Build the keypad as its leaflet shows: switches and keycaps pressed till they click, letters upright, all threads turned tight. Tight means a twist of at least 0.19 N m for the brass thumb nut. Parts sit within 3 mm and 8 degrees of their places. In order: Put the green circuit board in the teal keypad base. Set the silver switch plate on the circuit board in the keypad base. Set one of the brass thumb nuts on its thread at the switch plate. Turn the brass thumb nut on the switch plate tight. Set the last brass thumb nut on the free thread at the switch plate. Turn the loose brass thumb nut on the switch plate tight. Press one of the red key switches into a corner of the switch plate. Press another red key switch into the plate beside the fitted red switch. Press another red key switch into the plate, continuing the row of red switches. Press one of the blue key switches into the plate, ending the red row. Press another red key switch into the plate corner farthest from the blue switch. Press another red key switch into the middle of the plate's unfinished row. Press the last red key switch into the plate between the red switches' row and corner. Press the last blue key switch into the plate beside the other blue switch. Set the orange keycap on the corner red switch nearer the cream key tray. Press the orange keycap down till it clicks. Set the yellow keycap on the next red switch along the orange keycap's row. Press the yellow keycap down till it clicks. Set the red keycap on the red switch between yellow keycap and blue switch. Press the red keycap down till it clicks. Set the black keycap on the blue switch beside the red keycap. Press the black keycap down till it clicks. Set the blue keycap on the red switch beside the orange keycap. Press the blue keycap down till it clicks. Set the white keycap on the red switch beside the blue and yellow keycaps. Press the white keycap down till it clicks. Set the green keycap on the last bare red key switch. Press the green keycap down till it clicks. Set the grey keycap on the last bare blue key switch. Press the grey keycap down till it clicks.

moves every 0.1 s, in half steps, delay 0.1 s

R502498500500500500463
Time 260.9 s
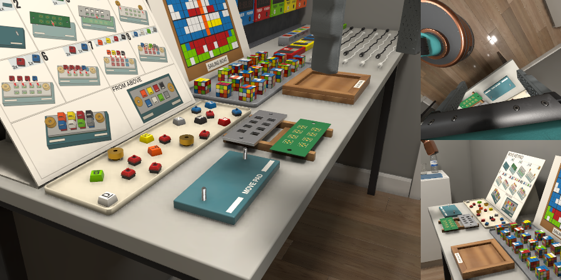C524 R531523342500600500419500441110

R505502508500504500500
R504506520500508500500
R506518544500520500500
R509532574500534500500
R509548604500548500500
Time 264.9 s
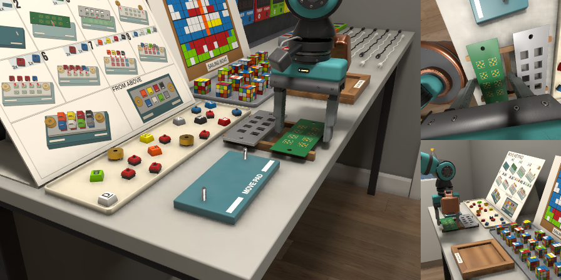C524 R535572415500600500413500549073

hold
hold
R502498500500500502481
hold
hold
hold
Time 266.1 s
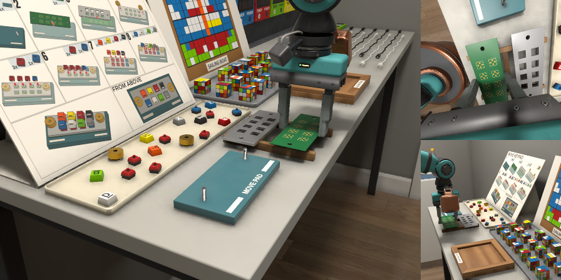C524 R535567414500600500413500549057

R439456449
R413476427
R394492413500498498500
R383502404498496500500
R381508402498496500500
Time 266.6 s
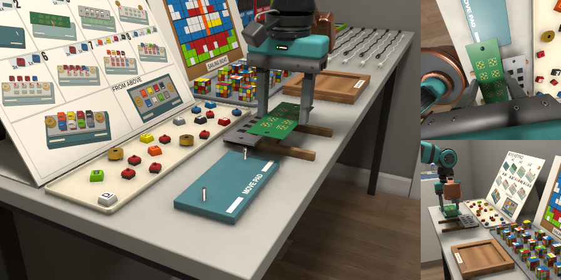C524 R522561405500600500412500548057

R387510406
R404510420
R428506440
R454502462
R478500480
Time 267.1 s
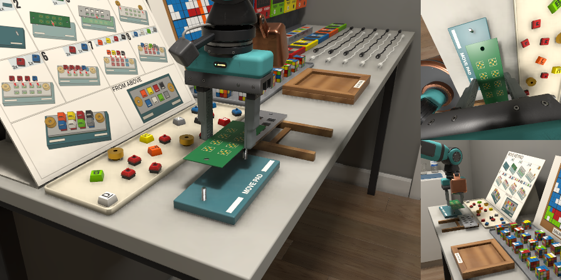C524 R500563387501600500412501547057

R491498491500498500500
R500498496
hold
hold
R509502487
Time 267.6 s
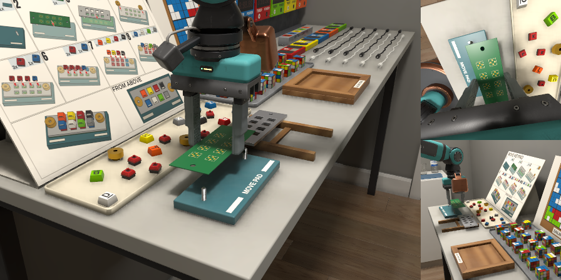C524 R498563385501600500411501546057

R516506474
R521510468
R521512468
R516512474
R512512481498500500500
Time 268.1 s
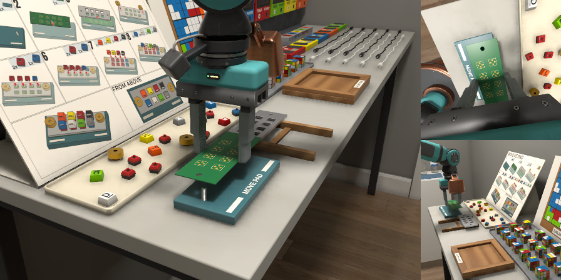C524 R501565381501600500411500546057

R507512489
R506510495
R502510498
R502512498
R502516500
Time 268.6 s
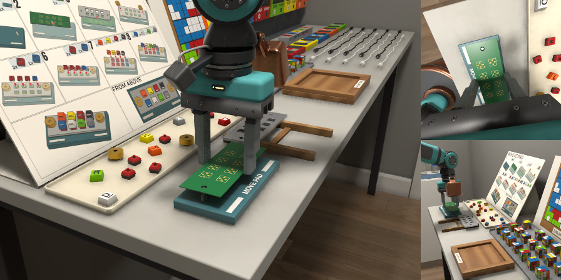C524 R501568379501600499411501546057

R502520500
R502520500
R502518500
hold
hold
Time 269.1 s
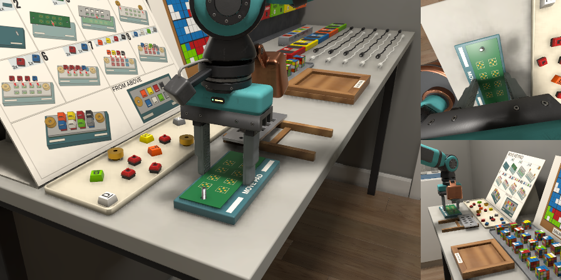C524 R501572379500600500411500546057

hold
R504502500
R504498500500500500512
hold
hold
hold
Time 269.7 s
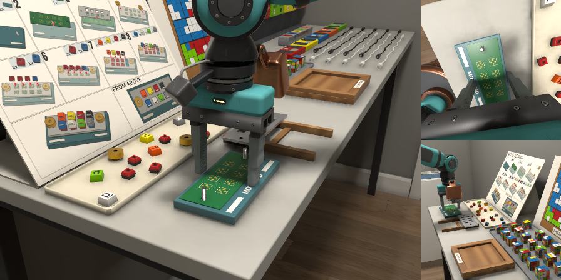C524 R502572379500600500411500546069

R502496500
R502488500
R502476500
R504458502
R505444508
R513444531
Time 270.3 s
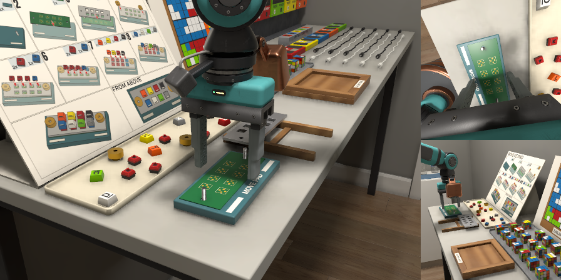C524 R502567379500600500411500546069

R521452558500500500504
R532470593500502500500
R543484623
R549496642500504500500
R554500652
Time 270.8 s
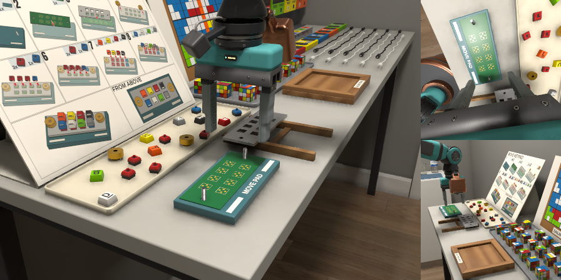C524 R508561397500600499412501547073

R551502648
R549502638502504500500
R540502611
R529502580
R518500547
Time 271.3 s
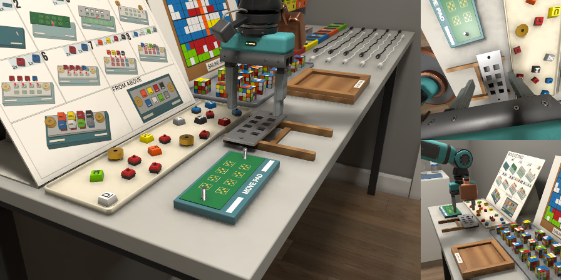C524 R516562422500600499413501549073

hold
hold
hold
hold
R502508500
R502518502
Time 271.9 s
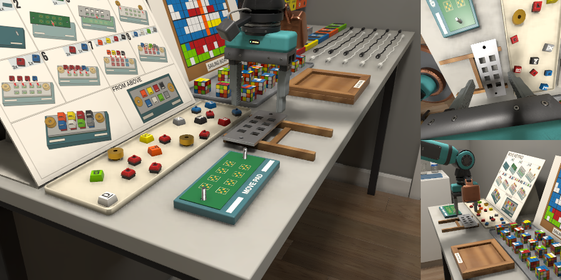C524 R517562425500600500413500549073

R502528502
R502532502
R504534500
R504532500
R504524500
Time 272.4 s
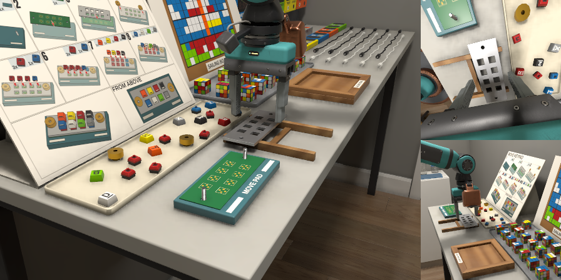C524 R517568425500600500413501549073

R502514500
hold
hold
hold
hold
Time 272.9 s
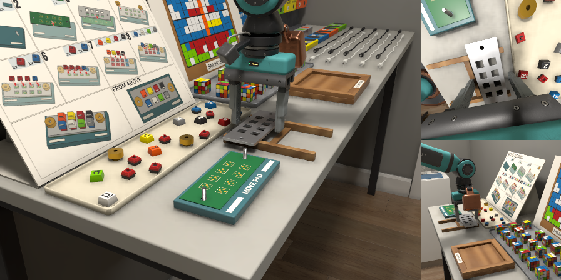C524 R517571425500600500413500549073

R502498500500500502480
hold
hold
R502498500500500500500
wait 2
R502494498
R502486498
R502470498
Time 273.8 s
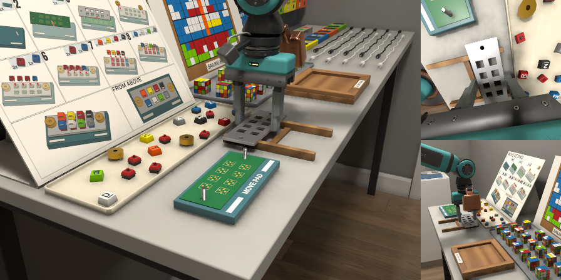C524 R517571425500600500413500549058

R502452496
R494442482
R485440463
R472452434500498500500
R457470405
